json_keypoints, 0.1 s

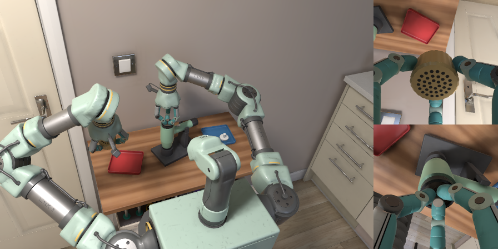R 547 -64 1009, 0 0 -100, 5 -100 0, 6, tips 0 -9 146, 12 3 147, -7 8 146. L 390 187 1127, 42 -4 -91, -54 79 -29, 48, tips 0 31 146, 28 -17 146, -28 -16 146. Base. Camera -346 254 1821, 69 -31 -66, -36 -93 6
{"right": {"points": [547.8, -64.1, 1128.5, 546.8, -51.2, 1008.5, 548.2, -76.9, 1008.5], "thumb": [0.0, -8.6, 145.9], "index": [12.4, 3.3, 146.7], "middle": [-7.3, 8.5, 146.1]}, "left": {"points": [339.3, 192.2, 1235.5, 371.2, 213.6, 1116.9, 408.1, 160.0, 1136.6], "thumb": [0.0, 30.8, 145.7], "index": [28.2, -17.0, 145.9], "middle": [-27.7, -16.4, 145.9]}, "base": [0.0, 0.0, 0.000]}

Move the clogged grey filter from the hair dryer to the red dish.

{"right": {"points": [547.1, -63.9, 1128.3, 545.6, -54.1, 1008.3, 547.7, -74.0, 1008.3], "thumb": [1.0, 2.5, 139.9], "index": [-10.6, 4.2, 135.6], "middle": [2.9, -9.3, 136.1]}, "left": {"points": [340.9, 187.5, 1230.6, 376.2, 203.1, 1114.0, 404.0, 160.4, 1128.7], "thumb": [1.0, 10.2, 137.0], "index": [2.2, -0.9, 132.9], "middle": [-3.7, -3.4, 134.9]}}
